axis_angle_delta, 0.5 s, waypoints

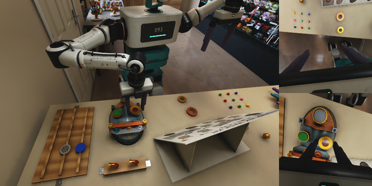R 421 -233 105, -1 0 -100, 10 99 0, 60. L 330 240 313, 0 0 -100, 0 -100 0, 128. Base. Camera 791 -383 610, -65 29 -70, 38 93 4

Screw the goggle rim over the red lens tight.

right position: 0.0 0.0 0.0; rotation: 0.01 0.00 1.00 46.6; gripper: 4.8
left position: 0.0 0.0 0.0
base: 0.0 0.0 0.0
